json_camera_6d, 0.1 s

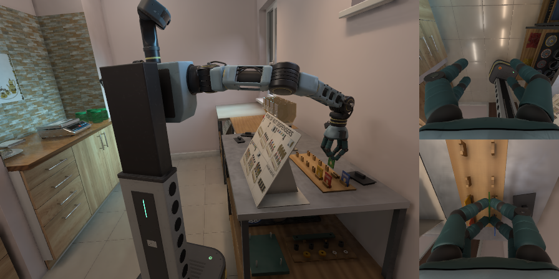R 523 69 937, 1 95 31, 100 -1 0, 0, tips 19 -6 131, 19 8 131, -19 7 131, -19 -7 131. L -460 -292 1554, 8 95 29, 100 -7 -5, 69, tips 19 43 131, 19 -43 131, -19 -43 131, -19 42 131. Base. Camera 494, -9 -95 -30
{"right": {"position": [0.523, 0.069, 0.937], "rotation": [-0.006, -0.307, 0.952, 1.000, -0.011, 0.003], "gripper": 0.000, "thumb": [0.019, -0.006, 0.131], "index": [0.019, 0.008, 0.131], "middle": [-0.019, 0.007, 0.131], "ring": [-0.019, -0.007, 0.131]}, "left": {"position": [-0.460, -0.292, 1.554], "rotation": [0.024, -0.297, 0.955, 0.996, -0.070, -0.046], "gripper": 0.069, "thumb": [0.019, 0.043, 0.131], "index": [0.019, -0.043, 0.131], "middle": [-0.019, -0.043, 0.131], "ring": [-0.019, 0.042, 0.131]}, "base": [0.000, 0.000, 0.000]}

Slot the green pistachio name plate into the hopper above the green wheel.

{"right": {"position": [0.492, 0.016, 0.972], "rotation": [-0.006, -0.302, 0.953, 0.999, -0.036, -0.005], "gripper": 0.000, "thumb": [0.019, 0.003, 0.126], "index": [0.019, -0.007, 0.124], "middle": [-0.019, -0.007, 0.124], "ring": [-0.019, 0.006, 0.124]}, "left": {"position": [-0.461, -0.292, 1.554], "rotation": [0.024, -0.297, 0.955, 0.996, -0.071, -0.047], "gripper": 0.069, "thumb": [0.019, 0.042, 0.131], "index": [0.019, -0.043, 0.131], "middle": [-0.019, -0.043, 0.131], "ring": [-0.019, 0.043, 0.131]}, "base": [0.000, 0.000, 0.000]}
